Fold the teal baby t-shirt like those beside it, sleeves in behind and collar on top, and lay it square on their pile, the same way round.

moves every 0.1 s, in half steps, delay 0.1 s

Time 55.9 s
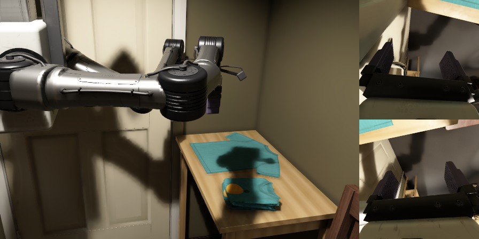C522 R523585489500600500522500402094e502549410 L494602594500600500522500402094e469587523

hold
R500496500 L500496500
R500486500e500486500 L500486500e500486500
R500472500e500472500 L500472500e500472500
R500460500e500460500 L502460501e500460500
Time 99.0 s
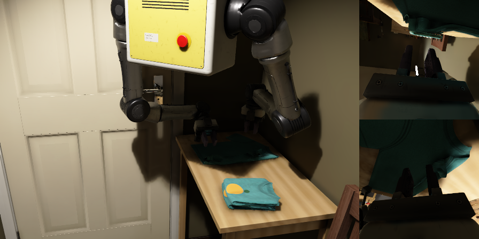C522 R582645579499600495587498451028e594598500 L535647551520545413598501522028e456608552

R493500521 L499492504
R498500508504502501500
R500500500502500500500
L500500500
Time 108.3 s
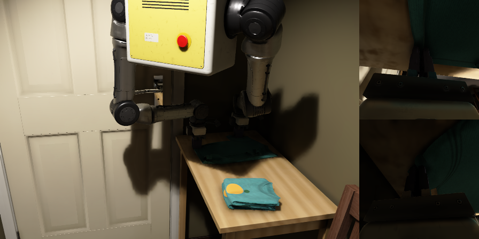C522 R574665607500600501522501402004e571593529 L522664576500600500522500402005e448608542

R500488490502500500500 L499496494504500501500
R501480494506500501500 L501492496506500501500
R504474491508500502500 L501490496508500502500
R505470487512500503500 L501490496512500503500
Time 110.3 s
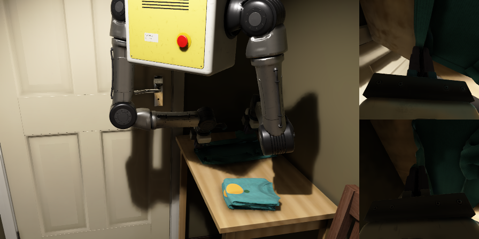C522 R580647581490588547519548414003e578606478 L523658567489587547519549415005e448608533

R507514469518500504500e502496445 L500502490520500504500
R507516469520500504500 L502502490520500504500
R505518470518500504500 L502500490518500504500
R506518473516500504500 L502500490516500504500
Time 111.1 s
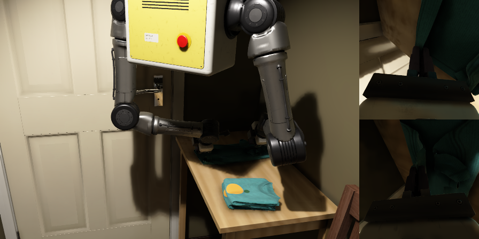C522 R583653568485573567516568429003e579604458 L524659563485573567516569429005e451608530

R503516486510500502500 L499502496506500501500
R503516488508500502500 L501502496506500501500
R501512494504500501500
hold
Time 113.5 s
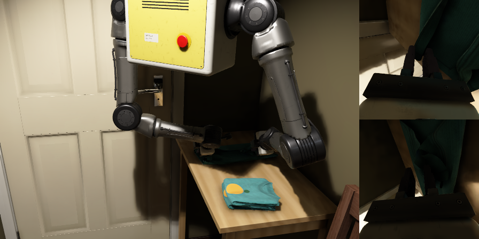C522 R584654561482556581512583445020e586599448 L525657560483565574514576437019e453608528

R504478472492500498500 L504480482490500498500
R505476470490500498500 L504480480488500497500
R505474468488500497500 L504478480486500497500
R503474470486500497513 L504478482484500496514
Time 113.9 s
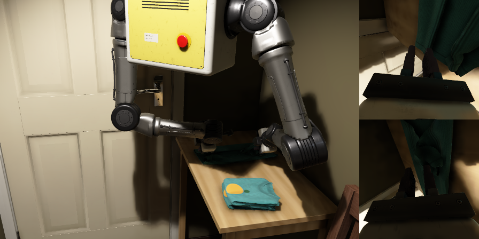C522 R585649555483561577513579440020e585597442 L526653555484570569516571432019e452608525

R500474471486500497500 L503478486482500496500
R500474473486500497527 L502478490480500496528
R499476475484500496500 L502480492482500496500
R500480480486500497536 L502482492484500496530
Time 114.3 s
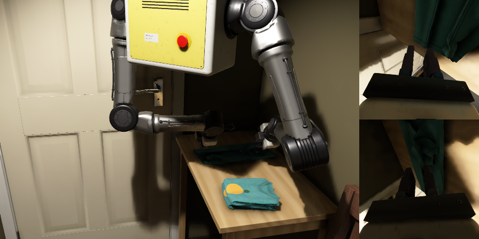C522 R585644549484569570515572433020e583595437 L527648552487579560518561423027e451607522

R500482484488500497500 L501484494484500496500
R499486485488500497500 L501486496486500497500
R498492491 L500492500492500498500
L500498500
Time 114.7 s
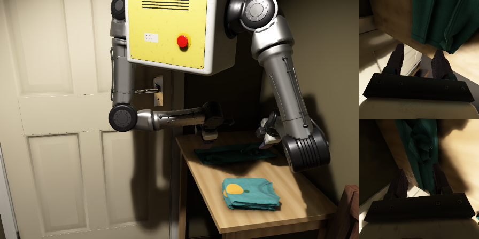C522 R585640545486576563517565426055e583594435 L527644551489586550519551416057e450607521

R500500500
hold
hold
B500500494
B500500483
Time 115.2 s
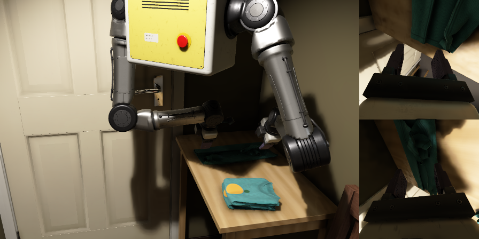C522 R585639544486577563517564425056e583594435 L527644551489586549519550416057e450607521

B500500471
B500500460
B500500449
B500500440
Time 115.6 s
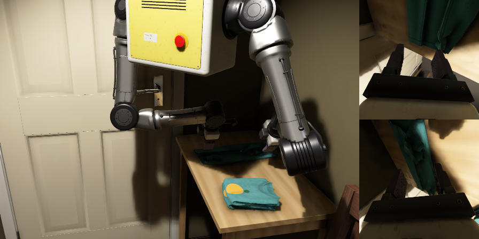C522 R588639537491577564511564424056e577594428 L531644549493586550512550415057e452607525

B500500434
B500500428
B500500423
B500500421
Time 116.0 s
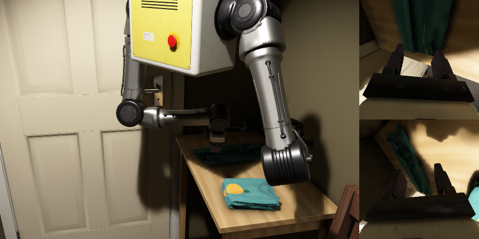C522 R594639520504577564496564424056e562594415 L539644542503586550495550414057e458607534

B500500423
B500500424
B500500428
B500500434
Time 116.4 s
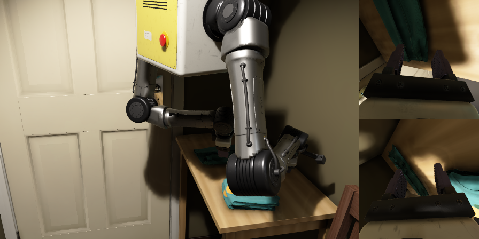C522 R596639498518577562478564427056e540594403 L548644532515586548475550417057e467607543

B500500442
B500500451
B500500461
B500500472
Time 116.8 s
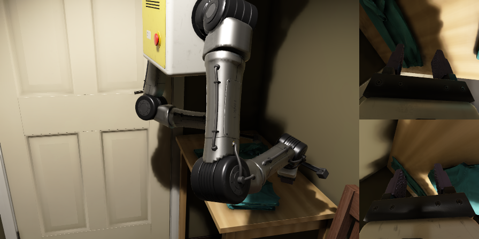C522 R593639481529577557465564432056e522594398 L553644523523586545461550423057e475607548

B500500484
B498500494
B489500500
B475501501
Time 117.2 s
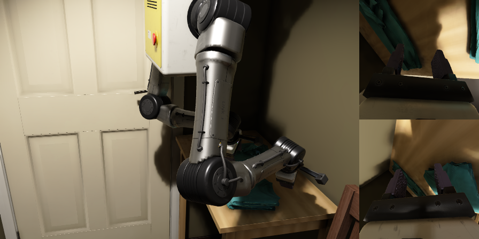C522 R592639475533577556462564434056e516594397 L554644520526586543457550425057e477607550

B460503500
B449503499
B443502500
B440503500
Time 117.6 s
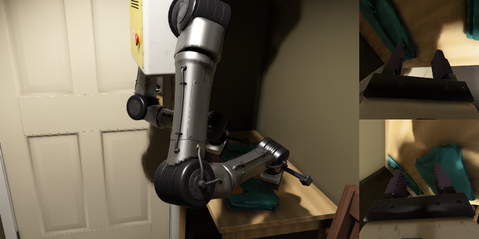C522 R577639473532577556462564434056e501594394 L539644517525586544457550425057e462607547

B442504500
B449503500
B460502500
B473501500
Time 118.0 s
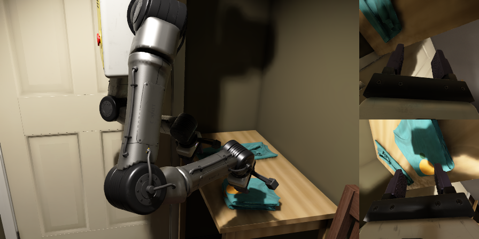C522 R552640467532577556462564434056e477594388 L514644512525586543457550425057e438607541

B488500500
hold
hold
hold
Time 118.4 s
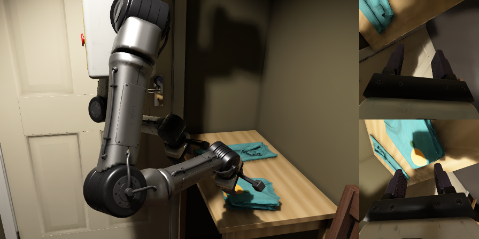C522 R546639465533577555462564434056e469594387 L507644510526586543457550425057e431607540

hold
hold
hold
E505500
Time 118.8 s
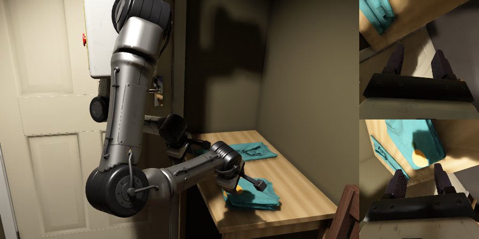C522 R546639466532577556462564434056e470594387 L508644510526586543457550425057e431607540

E525500
E556500
E590500
E616500
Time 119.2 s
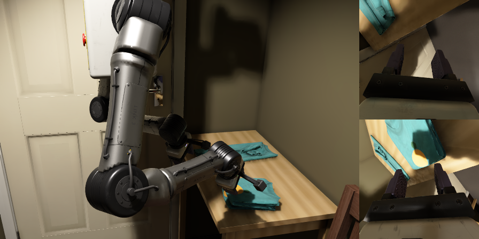C522 R546639466532577556462564434056e470594387 L507644510526586543457550425057e431607540

E628500
E623500
E602500
E568500
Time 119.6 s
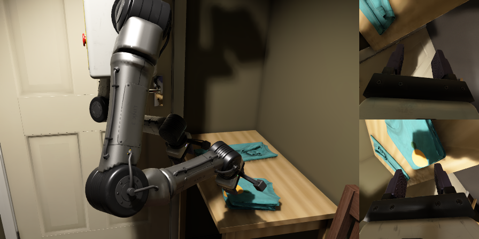C522 R546639466532577556462564434056e470594387 L507644510525586543457550425057e431607540

hold
hold
hold
hold
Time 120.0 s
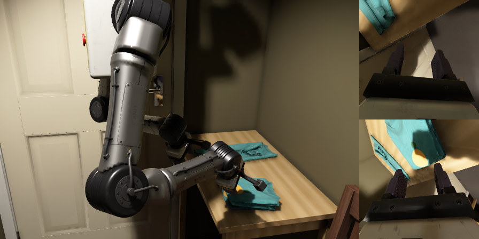C522 R546639466532577556462564434056e470594387 L507644510526586543457550425057e431607540

hold
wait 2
L503502503500498500500
L511506510499492497500
L524510523496480494500e519504506
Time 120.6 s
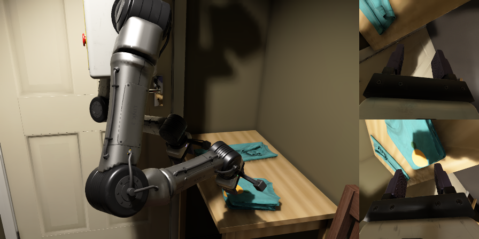C522 R546639466532577556462564434056e470594387 L508645511525586544458550425057e431607540

L538516540494468494500e532506510
L554520555492456491500e544508512
L564522567489444488500e555508513
L573520578487434483500e562506516
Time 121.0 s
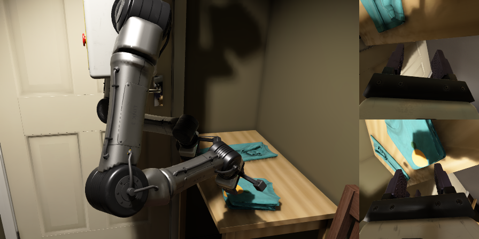C522 R546639465532577555462564434056e470594387 L517648520518587545483548414057e438608541

L579516587485426481500e570504518
L584512592481418479500e575502520
L585506595480412479500e579498521
L584498592478408478500e581494524
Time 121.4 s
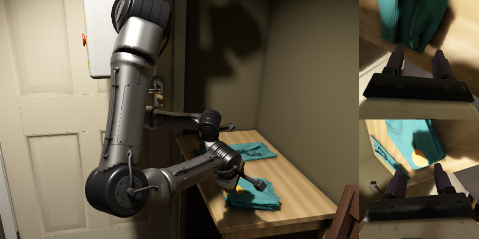C522 R546639465533577555462564434056e470594387 L535652539505591541541535416057e452609545

L581492587476406477500e579490523
L577486582475408479500e575486522
L570482571476414482500e571484521
L563478560476420484500e563482520
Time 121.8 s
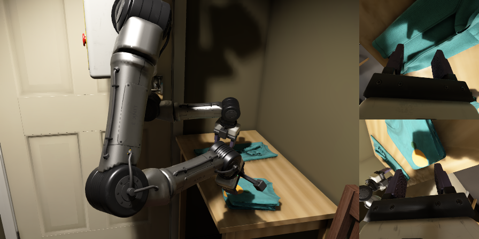C522 R546639466533577556462564434056e470594387 L552650558497597524590513459057e470607550

L555476551475426486500e555482518
L547478543478438489500e546484515
L538482531482452492500e539486510
L527484519487464496500e527490509
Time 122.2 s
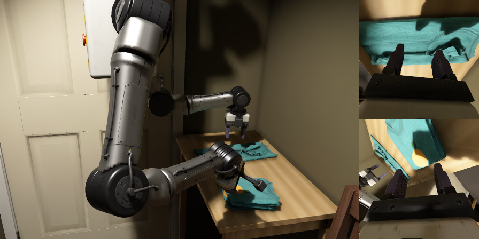C522 R546639466532577556462564434056e470594387 L563645568498600506600501508057e482603554

L517488512492478498500
L506496506496490499500
hold
hold
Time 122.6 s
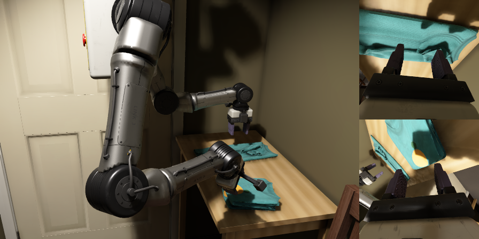C522 R546639466532577556462564434056e470594387 L566643571500600500597501522057e486601555

L500500500
L500500500501500498509
L502504501
L501512503500500500523
L503518503
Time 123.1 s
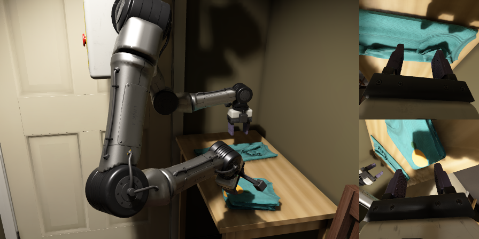C522 R546639466532577556462564434056e470594387 L566644571500600500597500522057e486601555

L504522506500500500528
L504526506
L503526503
L503526503
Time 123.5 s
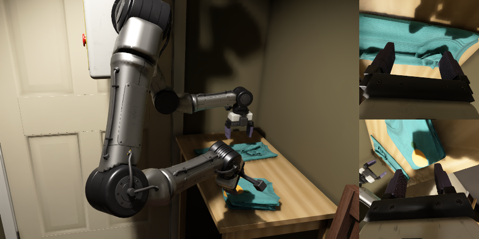C522 R546639466532577556462564434056e470594387 L567648572500600500598500522093e487601556

L503526503
L503526503
L503526503
L501524503
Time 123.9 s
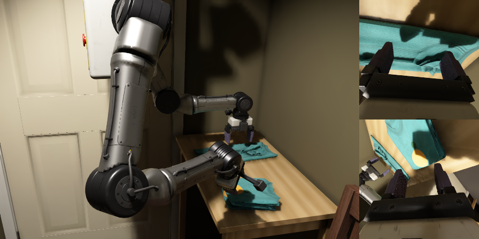C522 R546639466532577556462564434056e470594387 L568654572500600500598500522094e488601556

L501522503
L502518501503502499500
L500514500
L498510499500500500500
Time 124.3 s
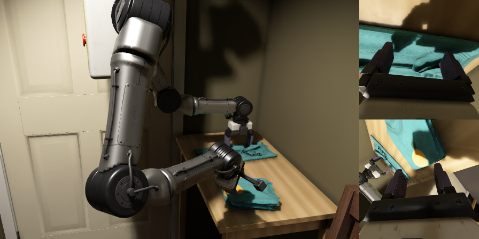C522 R546639466532577556462564434056e470594387 L568659573500600500598499522094e489600556

hold
hold
hold
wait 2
L500504500
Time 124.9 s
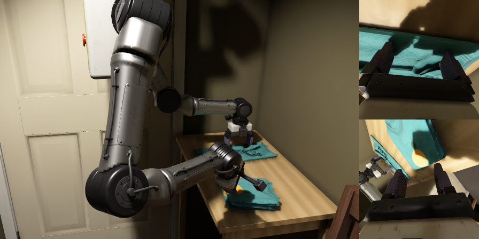C522 R546639466532577556462564434056e470594387 L568660573500600501598499522094e489600556

L500506500
L500506500
L500506500
hold
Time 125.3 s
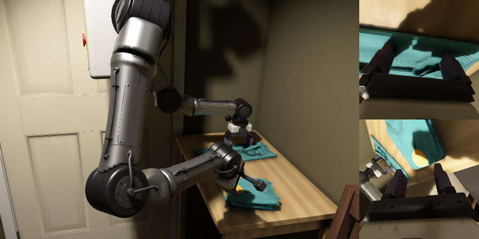C522 R546639466532577556462564434056e470594387 L568661573500600500598500522094e489600556

L502502501
L502502501
L500502500
L500502500
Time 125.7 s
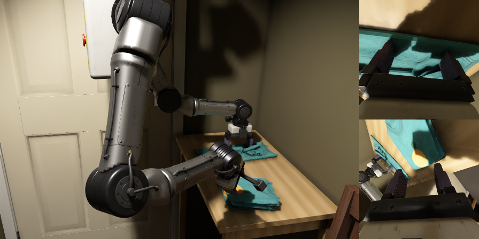C522 R546639466532577556462564434056e470594387 L568662573500600500598499522094e489600557

L500504500
L500506500
L500506500
L500506500
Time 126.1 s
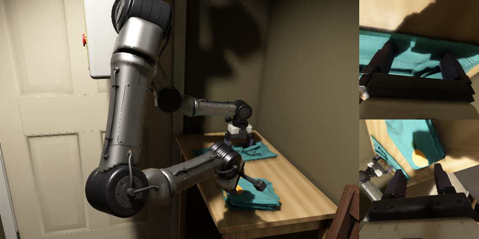C522 R546639466532577556462564434056e470594387 L568663573500600500598500522094e490600557

L500506500
L500506500
L500506500
hold
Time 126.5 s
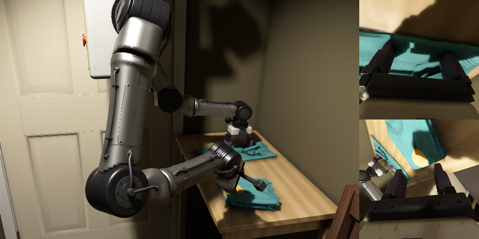C522 R546639466532577556462564434056e470594387 L568664573500600500598500522094e490600557

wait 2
L500506500500502500500
L501504498500506500500
L503504499500510500500
L505504497500514500500
L505504497500518500500
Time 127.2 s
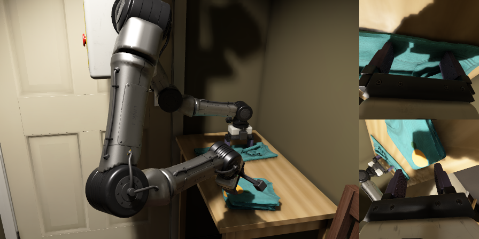C522 R546639466532577556462564434056e470594387 L569664572500600500598500518094e490599557

L505506497500520500500
L506504496500520500500
L506504496500522500500
L506504494500524500500
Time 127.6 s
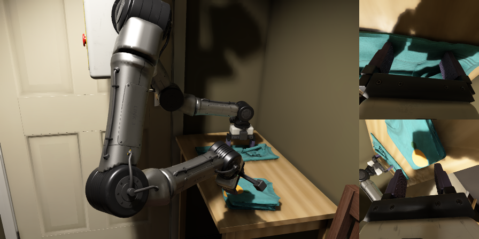C522 R546639466532577556462564434056e470594387 L570664572500600501600500505094e492598558

L506504494500524500500
L506506494500522500500
L506504494500522500500
L506504494498524499500
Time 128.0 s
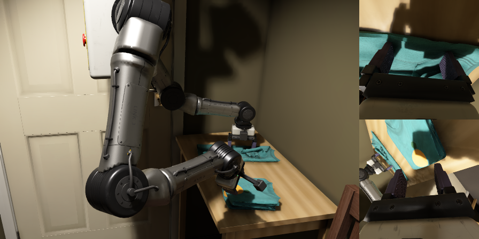C522 R546639466532577556462564434056e470594387 L572664571500600501599500489094e493598559

L504504493498522499500
L504504495500520500500
L504504493500520500500
L504504495500518500500
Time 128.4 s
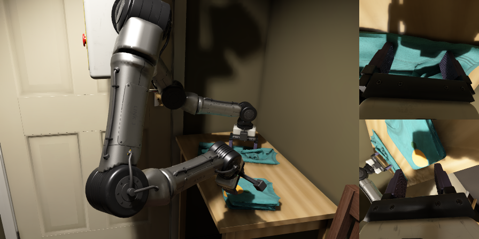C522 R546639466532577556462564434056e470594387 L573664570500600500596500473094e495597560

L504506495500516500500
L501506496500512500500
hold
hold
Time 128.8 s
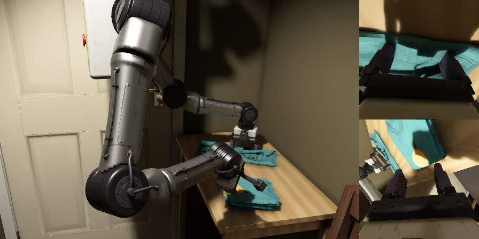C522 R546639466532577556462564434056e470594387 L574664569500600500593500463094e496596561

L499504497500502500500
L499506497500504500500
L497506495500508500500
L498504493498512499500
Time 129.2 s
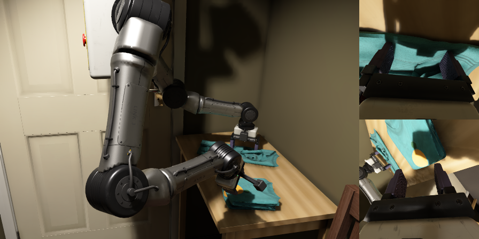C522 R546639466532577556462564434056e470594387 L574664569501600501592500461094e496596561

L501506492498516499500
L502506492500518500500
L502504492500518500500
L502504492500518500500
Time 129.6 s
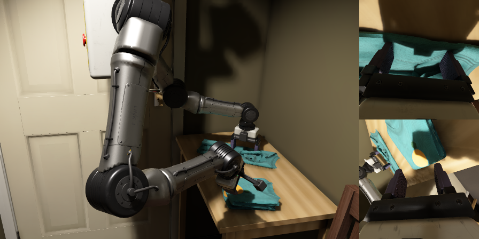C522 R546639466532577556462564434056e470594387 L575664568501600500587500451094e496596561

L503504490500520500500
L503506490498522499500
L501506490498524499500
L501504490500524500500
